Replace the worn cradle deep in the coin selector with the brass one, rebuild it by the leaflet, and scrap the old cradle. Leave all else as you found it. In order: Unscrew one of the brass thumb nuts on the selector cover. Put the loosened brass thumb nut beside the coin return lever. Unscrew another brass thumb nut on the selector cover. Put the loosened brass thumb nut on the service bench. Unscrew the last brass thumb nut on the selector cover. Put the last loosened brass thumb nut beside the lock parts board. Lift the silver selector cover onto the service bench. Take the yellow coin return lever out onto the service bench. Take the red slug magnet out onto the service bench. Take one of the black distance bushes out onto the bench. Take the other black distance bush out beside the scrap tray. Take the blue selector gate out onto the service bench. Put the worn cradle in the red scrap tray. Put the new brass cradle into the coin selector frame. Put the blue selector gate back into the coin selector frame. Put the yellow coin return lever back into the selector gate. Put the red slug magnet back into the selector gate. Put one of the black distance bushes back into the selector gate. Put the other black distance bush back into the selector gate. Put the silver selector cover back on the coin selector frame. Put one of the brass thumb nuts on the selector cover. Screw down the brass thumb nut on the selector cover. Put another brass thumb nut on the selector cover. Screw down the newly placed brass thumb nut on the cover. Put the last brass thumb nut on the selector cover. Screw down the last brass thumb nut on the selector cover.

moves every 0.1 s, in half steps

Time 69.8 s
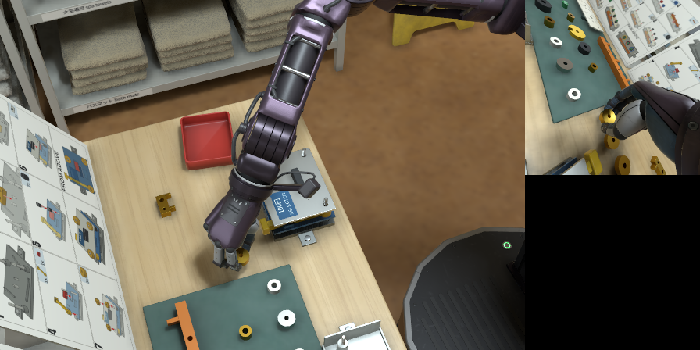C554 R483766405500600500438500421016t512522604i521552606m505551605r491536547l482535543e526697479

R501530499e494528503
R503516500e495524506
R503506500
hold
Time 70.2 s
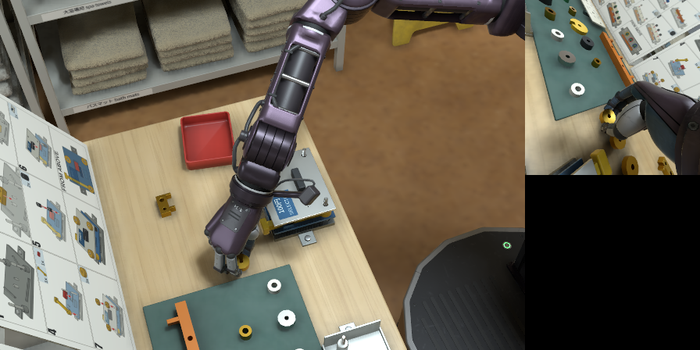C554 R483769405500600500438500421016t512522604i521552606m505551605r491536547l482535543e525701480

Ri497487495
hold
Rt503514496i497490496m500495498
Rt501506499i499496499m500498499
Rt500499500i500501500m500501500
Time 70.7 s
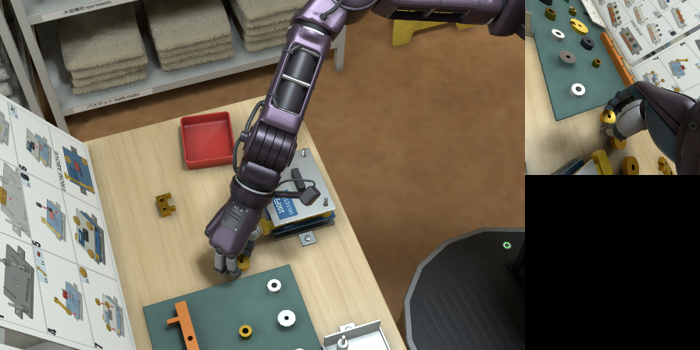C554 R483769405500600500438500421017t512522604i520552606m505550605r491536547l482535543e525701480

Rt500497500i501503500m500503500
Rt500496500i500505500m500505500
Rt500490500i500515499m500514500r500498502l500500502
Rt501493500i500515499m500511500r500498505l500498504
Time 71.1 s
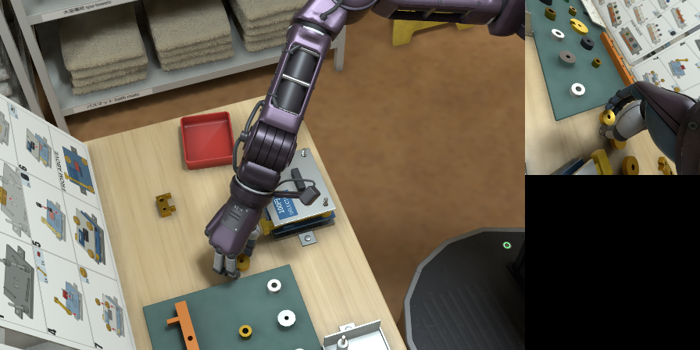C554 R483769405500600500438500421029t512516605i521558606m505557605r492535547l482535543e525701480

Rt501497500i499512499r500498505l501497504
Rt501501500i499510500r500500503l501499504
Ri500509500r500500502l500500502
R501496496t500501500r500500502
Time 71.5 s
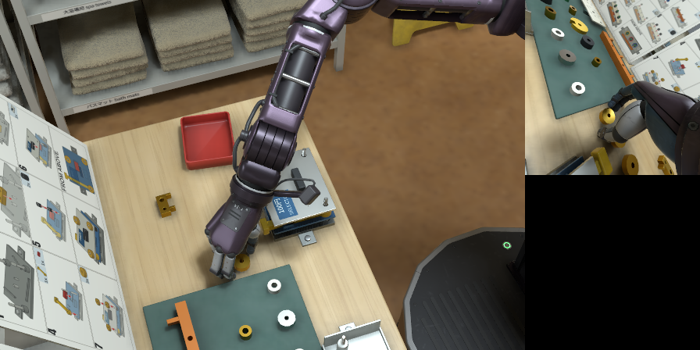C554 R483769406500600500438500421038t513513605i519564604m505564605r492534553l482533548e525701480

R501478496t500501500l500500501
R501456496r500500502
R503438497i501504501
R504434501i501496501l500500501
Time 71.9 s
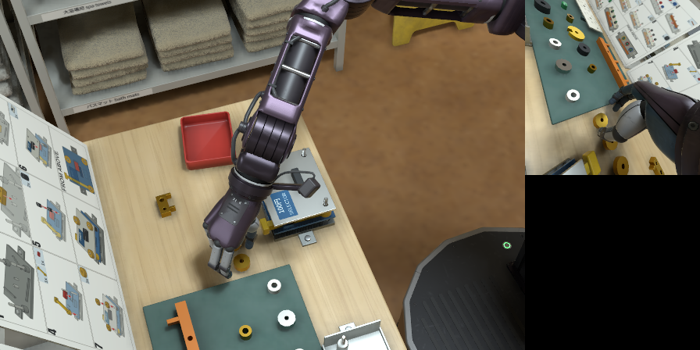C554 R483762405500600500438500421041t513514605i520572605m505564605r492533555l482533549e526698481

R510432509500506500500i500493500e511458518
R518434522500512500500i500494500e515446525
R536448544500526500500e522438544
R553468567500538500500e522452565
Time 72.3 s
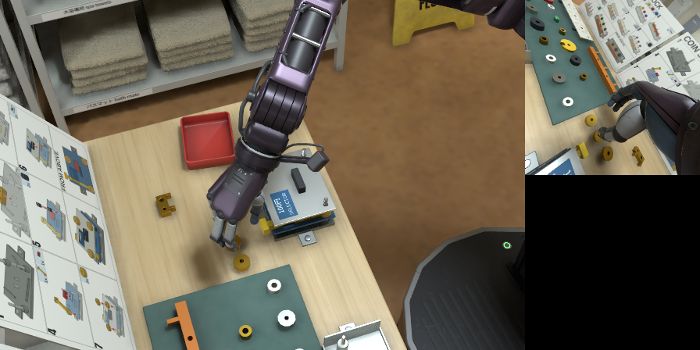C554 R486750410500600500432499427038t513514605i520565605m505564605r492534555l482533550e529688486

R563484582500548500500e523464575
R567494587501550499500e525470571
R569500587501552499500e522484568
R568506583501550499500e516502563
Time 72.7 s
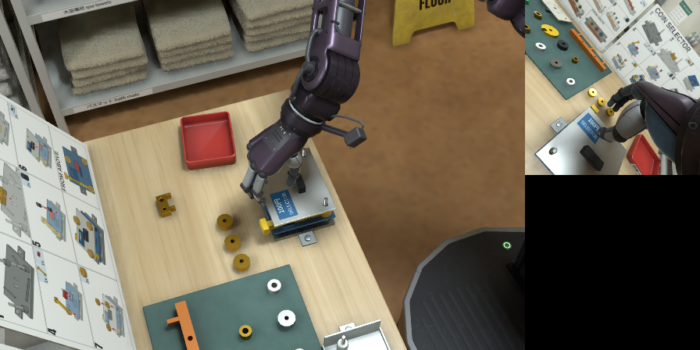C554 R499748426499600500411499453038t513514605i520565605m505564605r492534555l482533550e533682501

R550526561501536499500
R526546534501520499500
R509548511
R504534501
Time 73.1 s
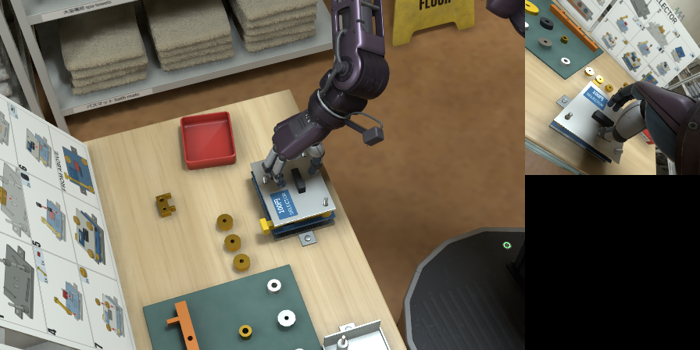C554 R505755435500600500405500470038t513514605i520565605m505564605r492534555l482533550e533687506

R504516498
hold
hold
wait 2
Rt500505500i500495500m500496500
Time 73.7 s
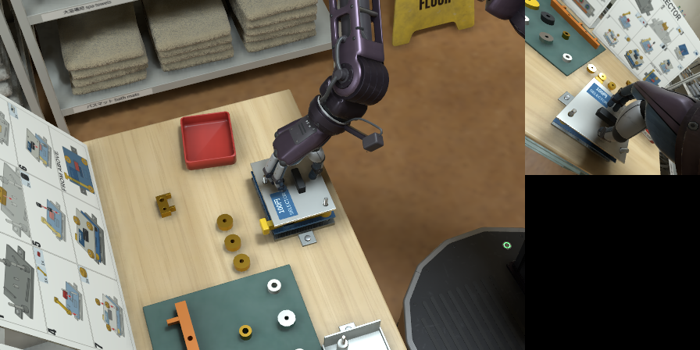C554 R505757435500600500405500469038t513514605i520565605m505564605r492534555l482533550e532688506

hold
Ri500495500m500495500
Rt500504500i500495500m500496500
Rt500504500i500495500m500496500
